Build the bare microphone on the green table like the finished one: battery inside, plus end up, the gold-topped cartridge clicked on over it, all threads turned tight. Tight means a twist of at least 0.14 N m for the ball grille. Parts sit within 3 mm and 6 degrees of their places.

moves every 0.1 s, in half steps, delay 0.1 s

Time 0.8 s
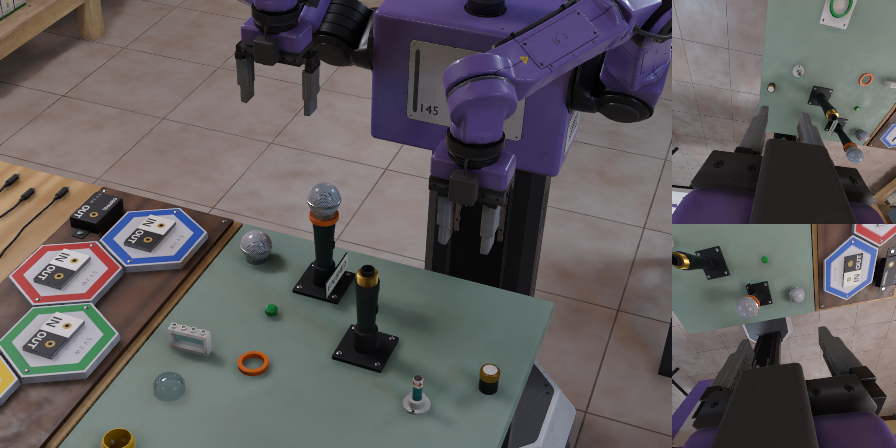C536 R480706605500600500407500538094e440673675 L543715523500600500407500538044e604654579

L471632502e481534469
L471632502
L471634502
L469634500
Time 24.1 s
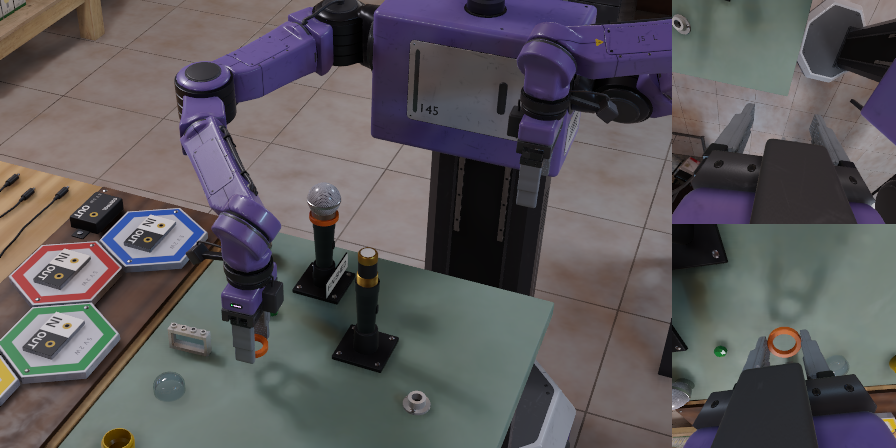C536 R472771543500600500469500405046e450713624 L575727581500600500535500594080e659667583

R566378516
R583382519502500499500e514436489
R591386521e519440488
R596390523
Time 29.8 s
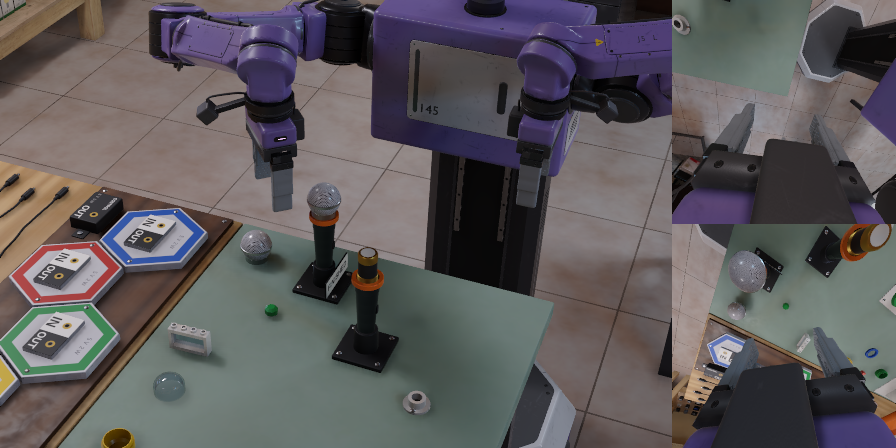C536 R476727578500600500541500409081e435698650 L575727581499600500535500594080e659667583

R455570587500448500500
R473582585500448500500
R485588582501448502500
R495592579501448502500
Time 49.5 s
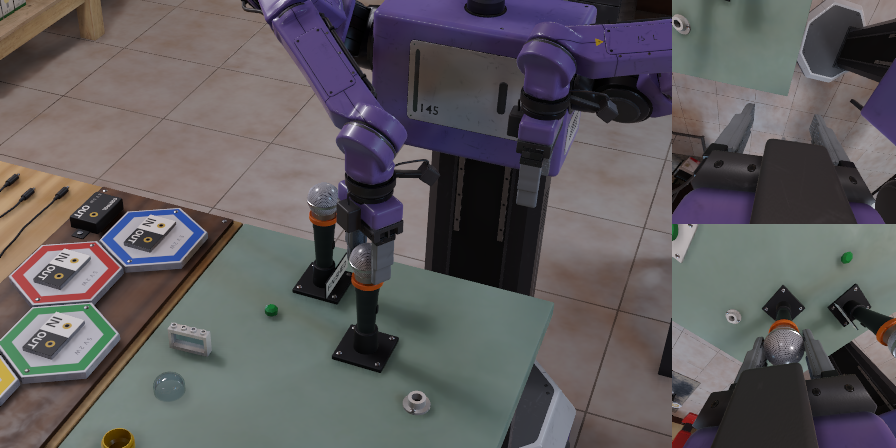C536 R514743552500600500455500589052e479661623 L575727581500600500535500594080e659667583

R499498498500624500500e553470510
R499498498500582500500
hold
hold
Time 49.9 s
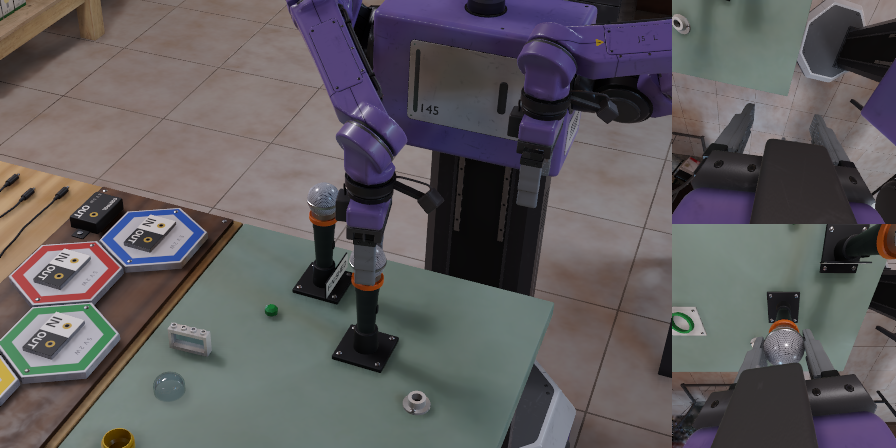C536 R514743552500600500524500597052e487656624 L576727581500600500535500594080e659667583

R497498499501502502512
hold
R498498501
R501500502500500500500
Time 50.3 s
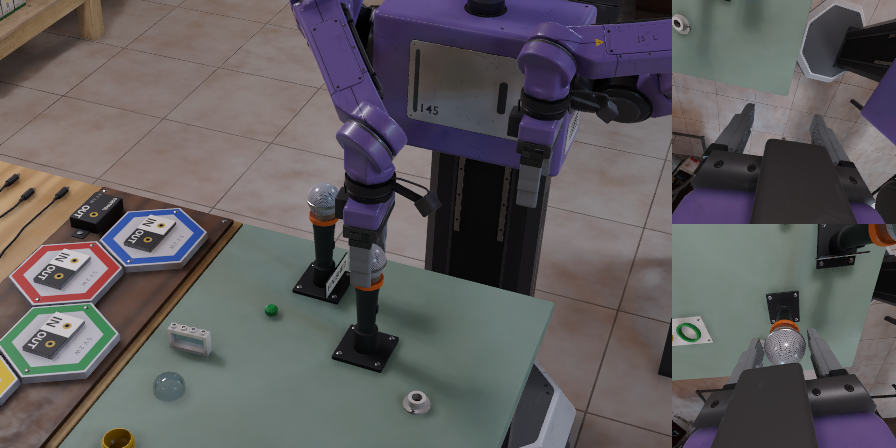C536 R514743551500600500530500596064e488656624 L575727581500600500535500594080e659667583

R501500502500476500500
R501500502500432500500e467516497
R500500500500390500500
R500500500500364500500
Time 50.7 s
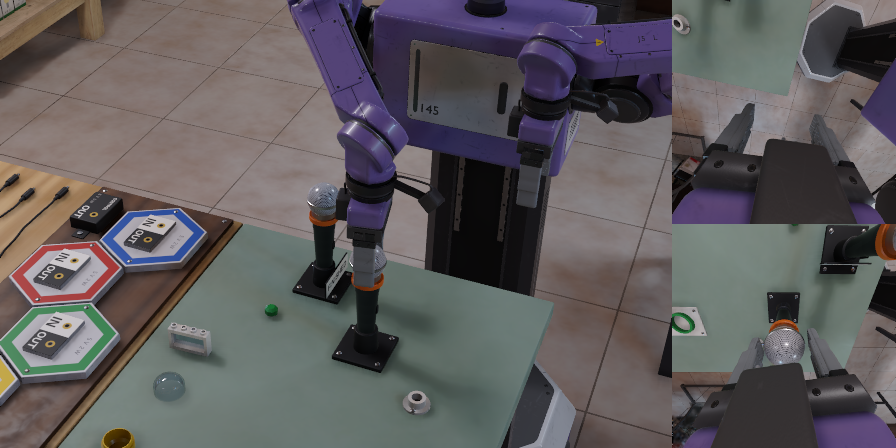C536 R514743552500600500512500599064e487656624 L576727581499600500535500594080e659667583

R499500498499356498500e440540487
R500500500500352500500
R500500500500352500500e442548486
R498500501500350500500
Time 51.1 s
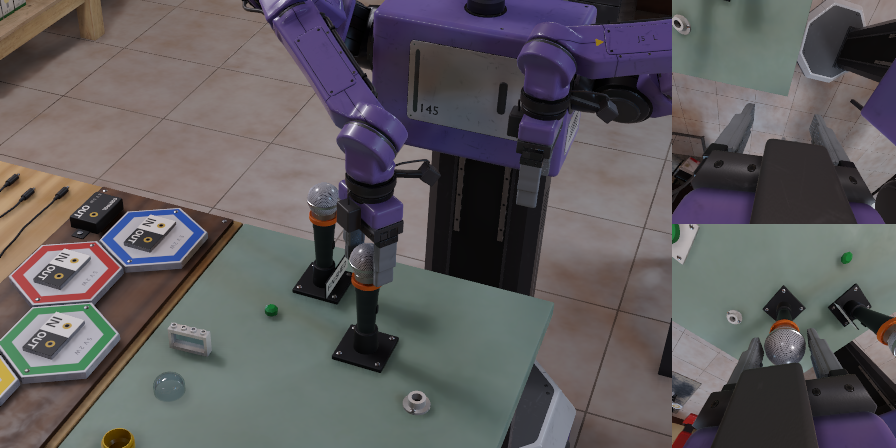C536 R514743552500600500431500572064e476663622 L575727581499600500535500594080e659667583

R500500500500350500500e452552487
R498500501500350500500
R500500500500352500500e462554488
R500500500500352500500
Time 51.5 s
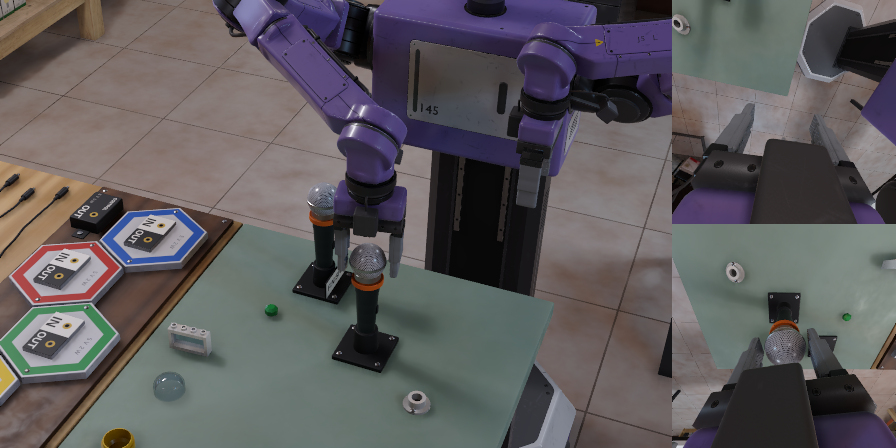C536 R514743552500600500400500499064e468671620 L575727581499600500535500594080e659667583

R500500500500352500500e468556487
R500500500500352500500
R500500500500352500500e475556487
R500500500500352500500
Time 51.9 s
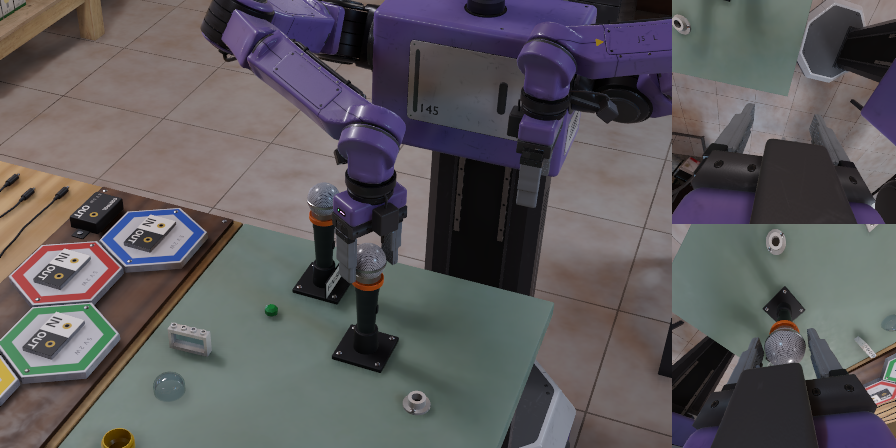C536 R514743552500600500425500434064e465678619 L575727581499600500535500594080e659667583

R500500500500350500500e481558488
R500500500500350500500
R500500500500350500500
R500500500500352500500e491554489
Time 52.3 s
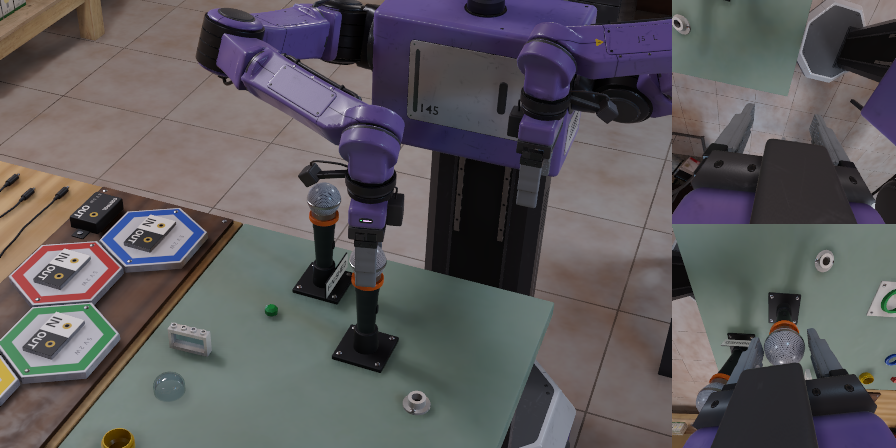C536 R514743552500600500496500400064e462686617 L575727581499600500535500594080e659667583

R500500500500352500500
R500500500500352500500
R497500499500350500500e494554494
R498500501500350500500
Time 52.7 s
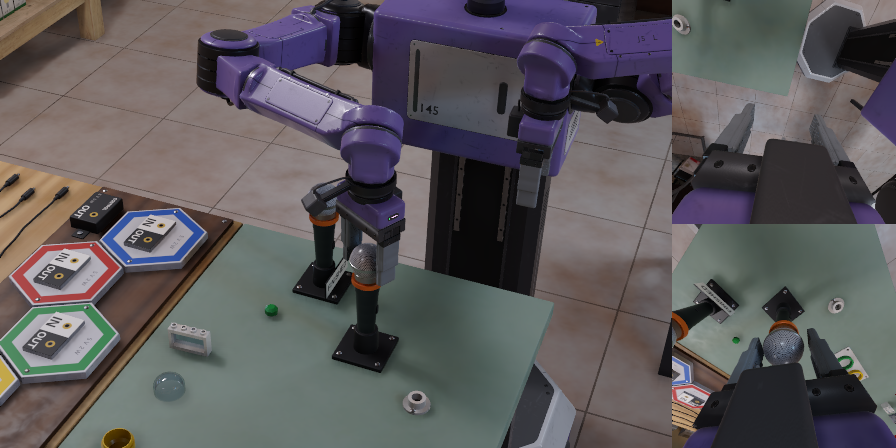C536 R514743552500600500577500436064e460696615 L575727581500600500535500594080e659667583

R500500500500350500500e499558494
R500500500499352498500
R500500500499352498500e505560490
R500500500500352500500
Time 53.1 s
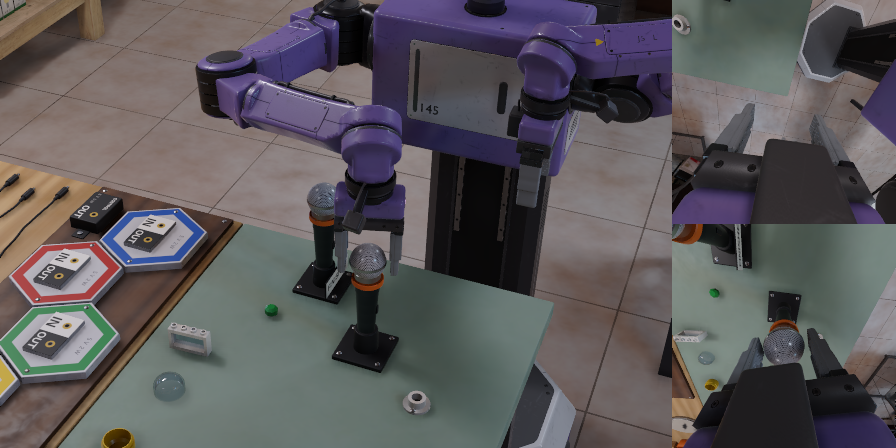C536 R514743552500600500600500502064e460702614 L575727581500600500535500594080e659667583

R500502500500350500500
R500500500500350500500e513554494
R500500500500350500500
R500500500500352500500
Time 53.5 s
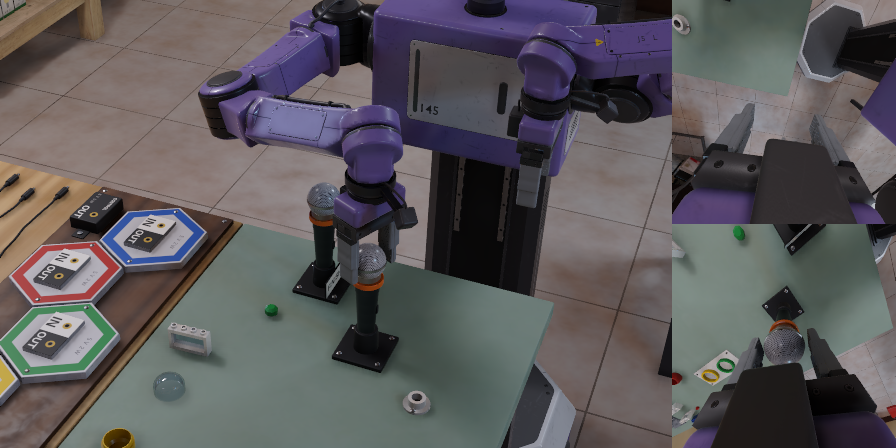C536 R514743552500600500567500574064e462711613 L575727581499600500535500594080e659667583

R500500500500376500500e519544493
R500500500500420500500
R500500500500460500500
R500500500
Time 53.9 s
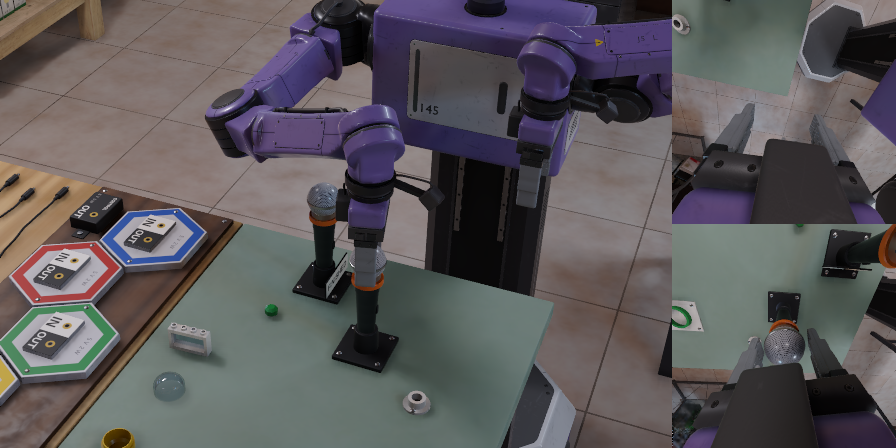C536 R514743552500600500509500600064e465719612 L575727581500600500535500594080e659667583

hold
hold
R500500500500502500497
hold
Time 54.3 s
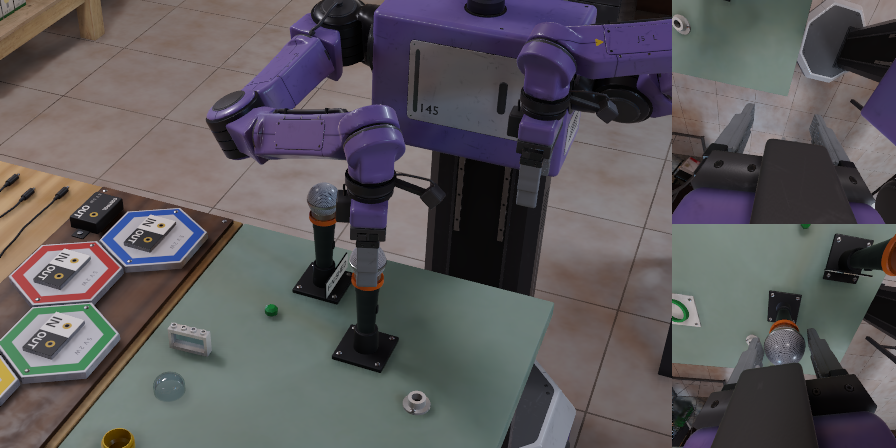C536 R514743552500600500507500600064e465719612 L575727581500600500535500594080e659667583

R500500500500500500497
hold
R500500500500500500497
hold
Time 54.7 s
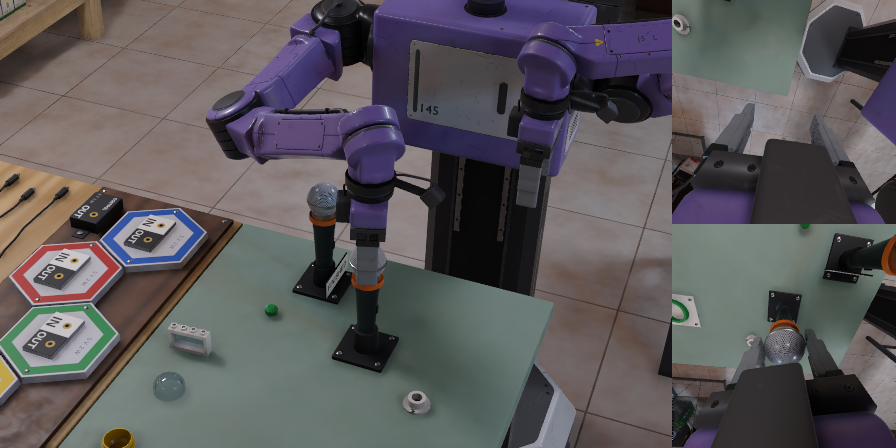C536 R514743552500600500507500600055e465719612 L575727581500600500535500594080e659667583

R500500500500500500497
hold
R500500500500500500497
hold
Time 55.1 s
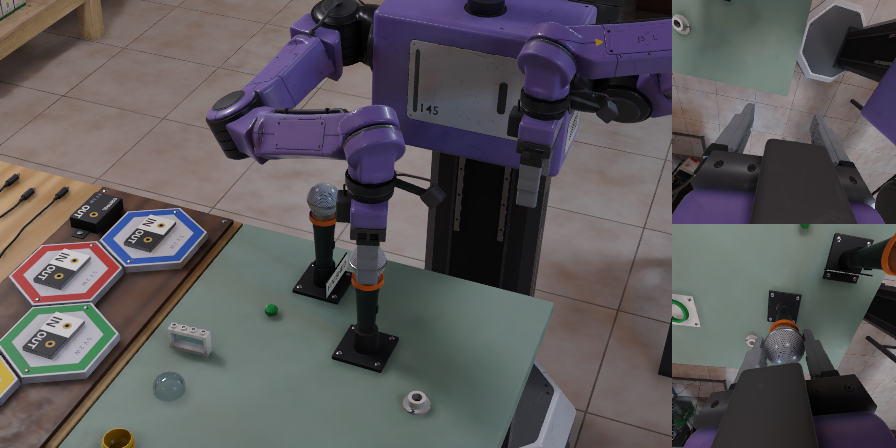C536 R514743552500600500507500600052e465719612 L575727581500600500535500594080e659667583

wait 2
R499500498500546500500
R499500498500592500500
R500500500500630500500e481456507
R500500500500646500500
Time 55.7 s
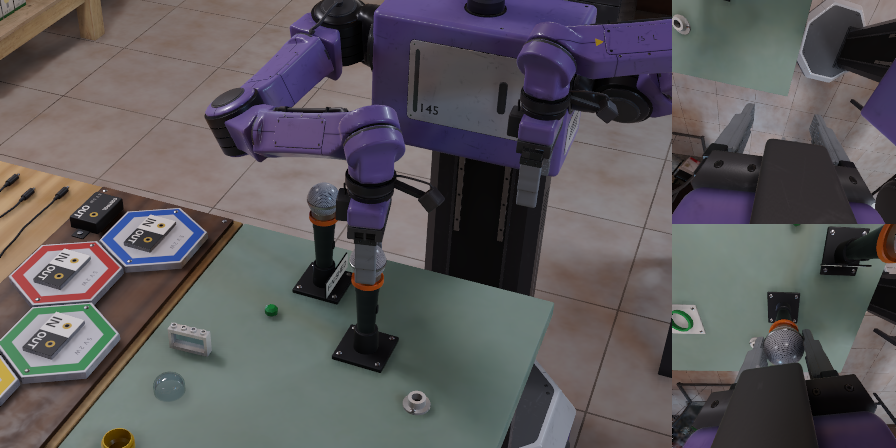C536 R514743552500600500525500597051e464717612 L575727581500600500535500594080e659667583

R500500500500650500500e484450508
R500500500500652500500
R500500500500650500500e487444510
R500500500500652500500e493446507
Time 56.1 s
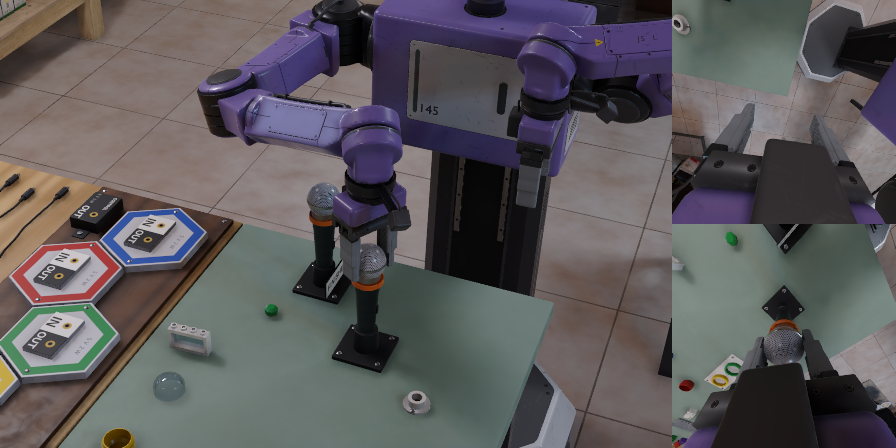C536 R514743551500600500587500550051e461709614 L575727581500600500535500594080e659667583

R501500502501650502500
R501500502501652502500e498444508
R501498502501650502500
R501498502500650500500e503448508
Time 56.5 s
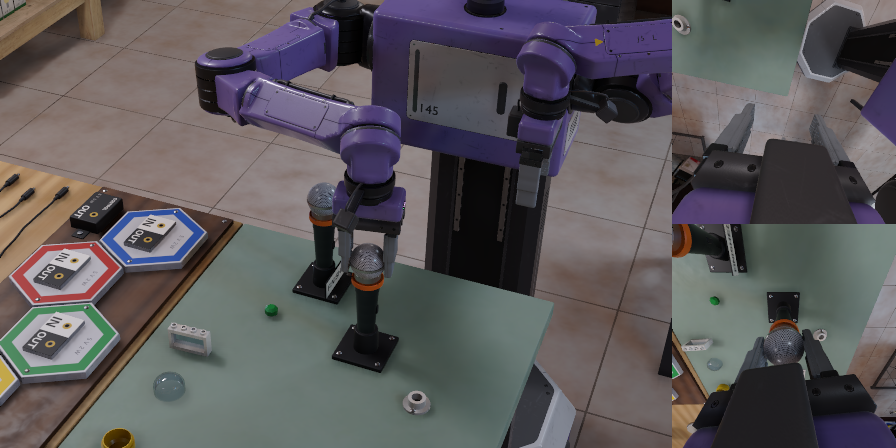C536 R514743551500600500595500470051e460700615 L575727581500600500535500594080e659667583

R503498501500650500500
R503498501500652500500e507450507
R503498501500652500500
R503498501500652500500e512448509
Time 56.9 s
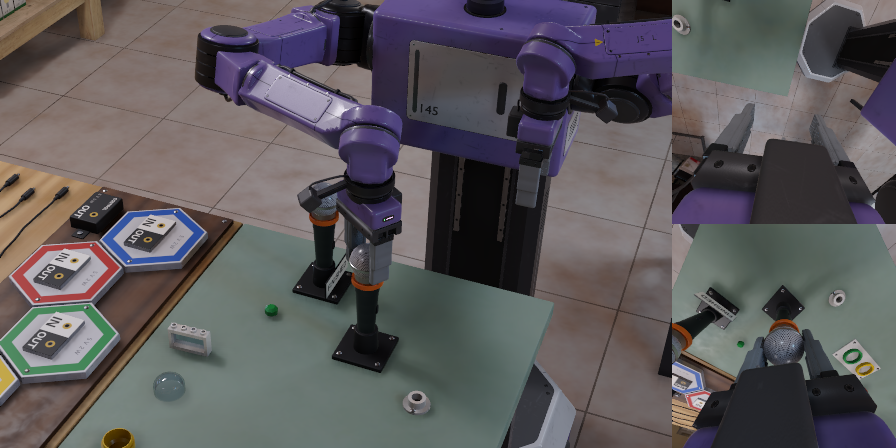C536 R513743552500600500543500410051e460692616 L575727581500600500535500594080e659667583

R503498501500650500500
R503498501502650499500e517450508
R503498498500650500500
R503498498500652500500e524448509
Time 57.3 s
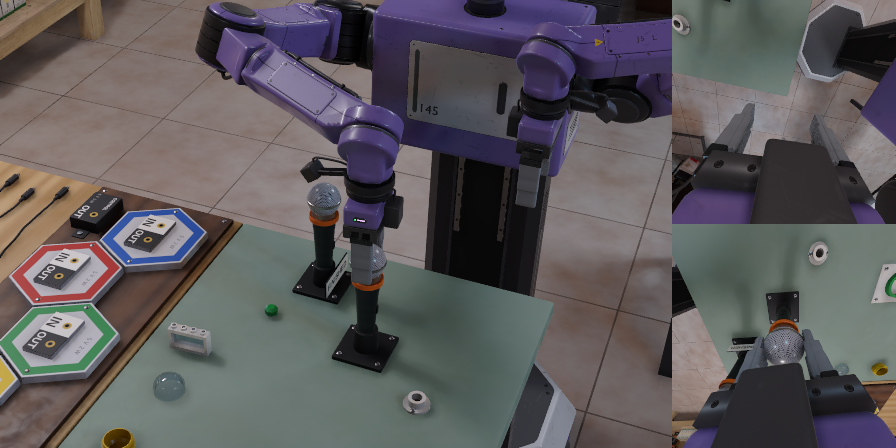C536 R513743552500600500463500407051e462683618 L575727581500600500535500594080e659667583

R502498499500652500500
R502498499500652500500e530450510
R502498499500650500500
R502498499500650500500e537450510
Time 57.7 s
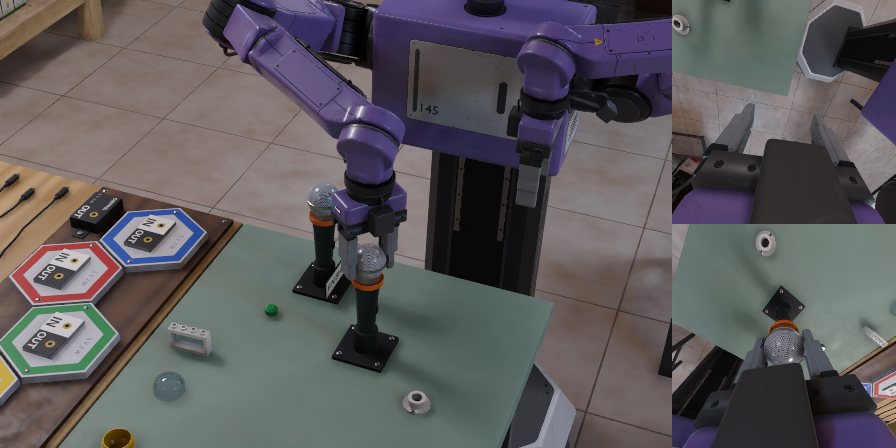C536 R514743552500600500407500464051e466675620 L575727581500600500535500594080e659667583

R502498499500650500500
R502498499500652500500e542452511
R501498497500652500500
R501498497500646500500e548456510
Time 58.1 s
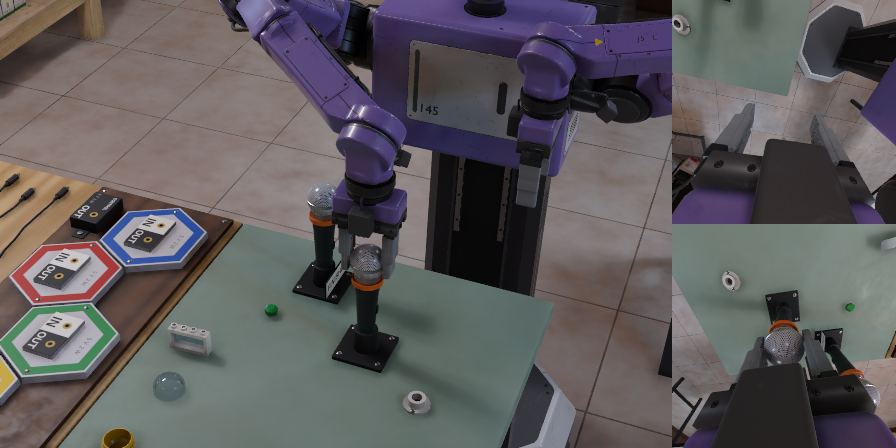C536 R514743552500600500410500543051e472667622 L575727581500600500535500594080e659667583

R501498497500626500500
R499498498500600500500
R499498498501582502500e530478507
R500498500501572502500
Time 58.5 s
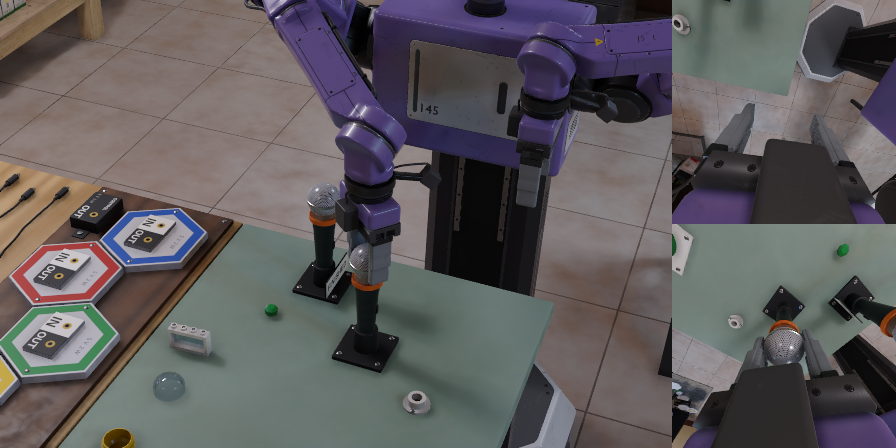C536 R514743552501600500461500592052e479660623 L575727581500600500535500594080e659667583

R502498499501568502500
R502498499500564500500
R502498499500548500500
hold
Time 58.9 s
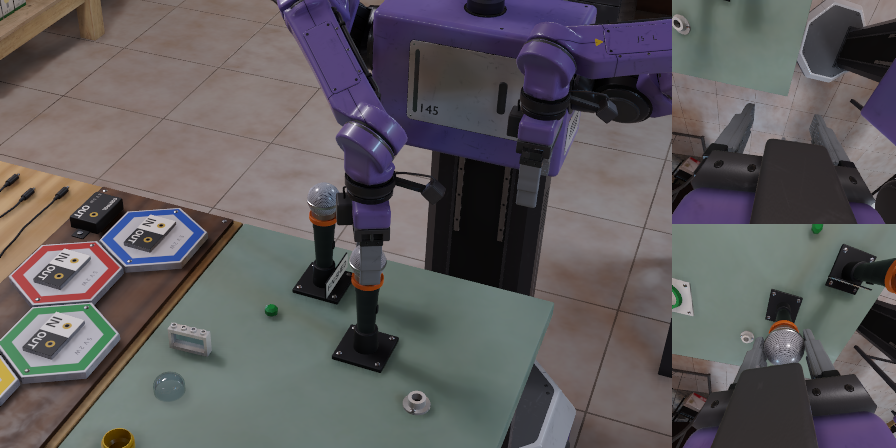C536 R514743552500600500498500600053e484658624 L575727581500600500535500594080e659667583

hold
hold
hold
R500500500500500500518
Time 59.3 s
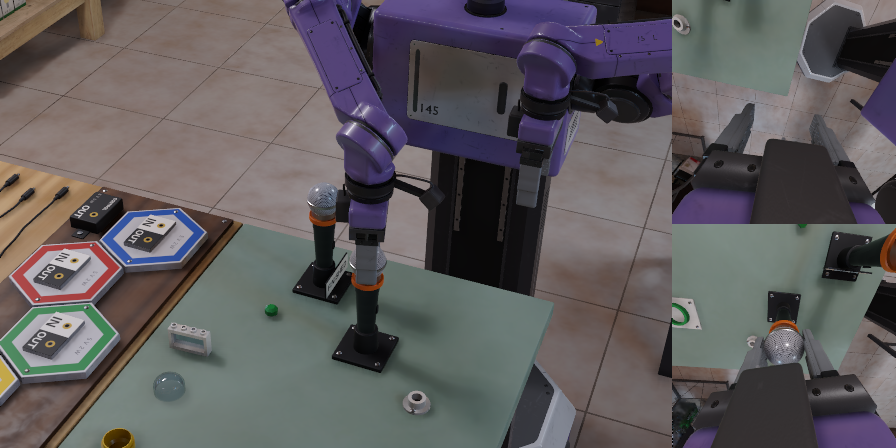C536 R514743552500600500510500599052e486657624 L575727581500600500535500594080e659667583

hold
R500500500
hold
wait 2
R500478500500498500510
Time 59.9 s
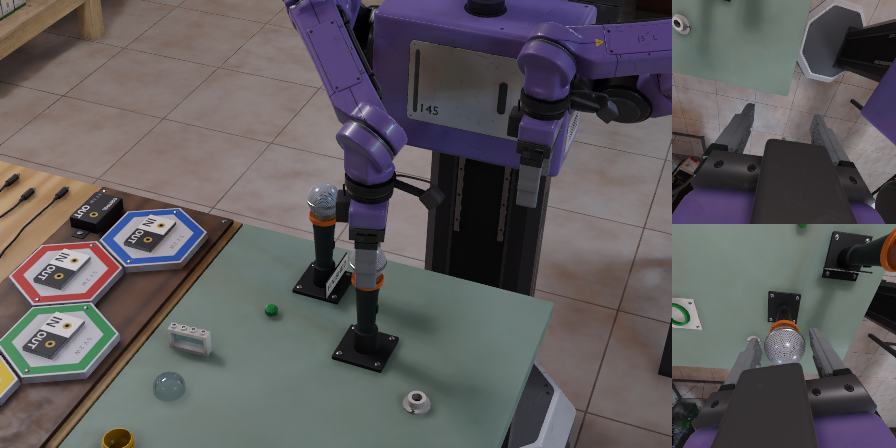C536 R514743552500600500511500599070e486657624 L575727581500600500535500594080e659667583

R498454501500498500524e494488513
R495424508e491478527
R487406520e486470542
R471410544e474462561
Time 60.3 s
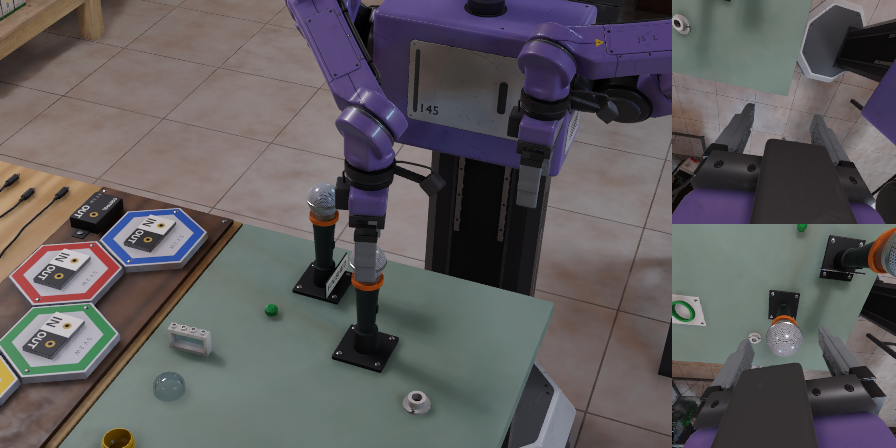C536 R513736552500600500510500600094e485655626 L575727581500600500535500594080e659667583

R454424566e462460580
R444442584e451462592
R438454590e448468595
R446462580e455476584
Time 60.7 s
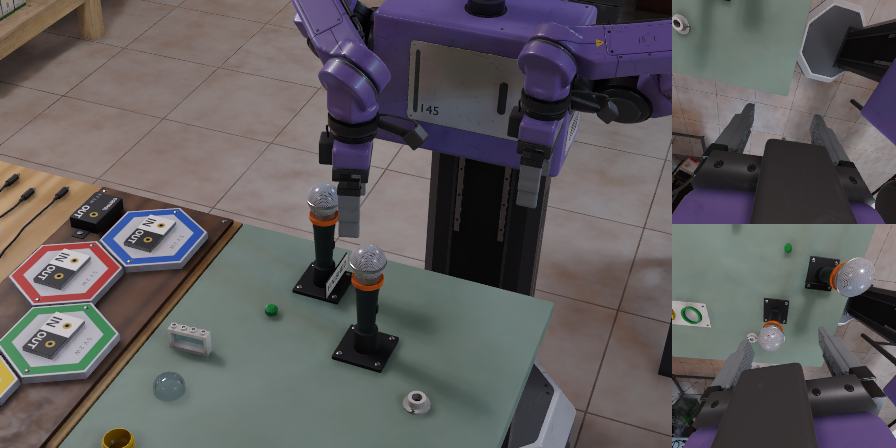C536 R507724562500600500510500600094e480649637 L575727581499600500535500594080e659667583

R457472564e467484568
R473484540e479492541
hold
hold
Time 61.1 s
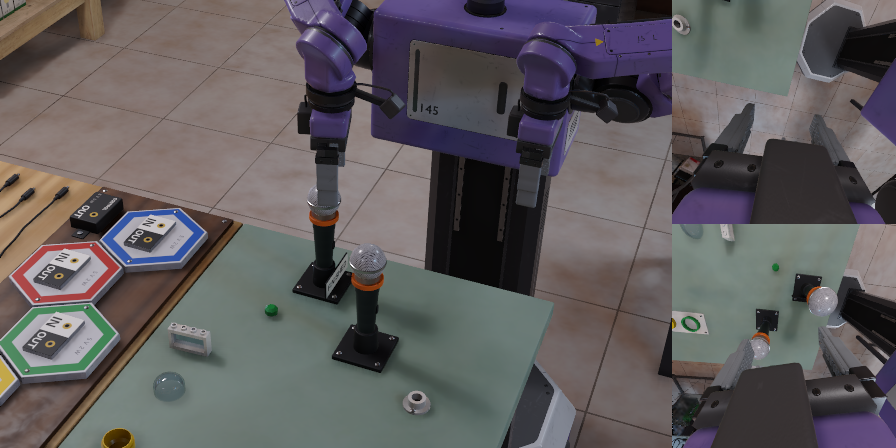C536 R500719571500600500510500600094e474646649 L575727581499600500535500594080e659667583

hold
hold
hold
hold
